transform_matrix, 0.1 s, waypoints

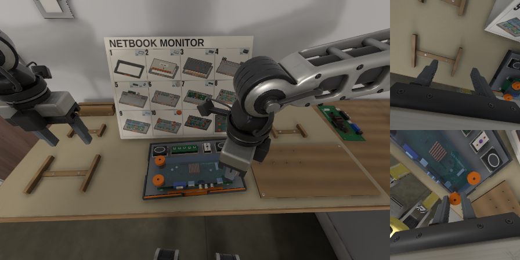R 301 -68 938, 0 0 -100, 93 -38 0, 24. L 338 326 964, 0 0 -100, 15 -99 0, 70. Base. Head 4 47. Camera 119 5 1256, 68 4 -73, 7 -100 0
right matrix: 0.379 0.926 -0.001 0.301 0.926 -0.379 0.001 -0.068 0.000 -0.002 -1.000 0.938; gripper: 0.024
left matrix: 0.989 0.148 0.000 0.338 0.148 -0.989 0.002 0.326 0.000 -0.002 -1.000 0.964; gripper: 0.070
base: 0.000 0.000 0.000
head: 0.066 0.821

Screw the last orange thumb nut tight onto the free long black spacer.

right matrix: 0.396 0.918 0.000 0.301 0.918 -0.396 0.001 -0.068 0.000 -0.001 -1.000 0.932; gripper: 0.014
left matrix: 0.989 0.149 0.004 0.338 0.149 -0.989 0.002 0.325 0.004 -0.002 -1.000 0.964
head: 0.061 0.821
